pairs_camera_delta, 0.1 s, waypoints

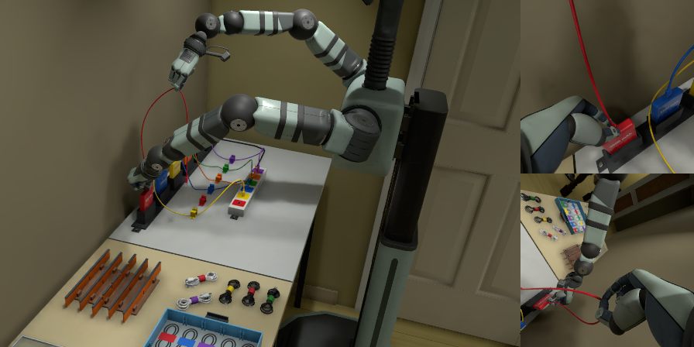R -236 -235 1525, -41 76 50, -25 43 -87, 0, tips 15 33 90, 16 44 91, 6 38 52, -8 36 47. L -347 42 1636, 10 61 79, 97 12 -21, 0, tips 14 -34 105, 14 -46 105, 6 -38 53, -8 -36 47. Base. Camera 945, 10 -88 -46

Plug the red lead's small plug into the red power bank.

R: position x=-2 y=+1 z=+0 rotation rx=-0.1 ry=-0.5 rz=-0.1 grip=+1 thumb thumb_x=+1 thumb_y=+6 thumb_z=-4 index index_x=+1 index_y=-6 index_z=-4 middle middle_x=+0 middle_y=+0 middle_z=+0 ring ring_x=+0 ring_y=+0 ring_z=+0 | L: position x=+0 y=+2 z=+1 rotation rx=-0.3 ry=+0.0 rz=-0.6 thumb thumb_x=+2 thumb_y=-20 thumb_z=-9 index index_x=+4 index_y=+19 index_z=-9 middle middle_x=+0 middle_y=+0 middle_z=+1 ring ring_x=+0 ring_y=+0 ring_z=+0 | base forward=+0 left=+0 turn_left=+0.0
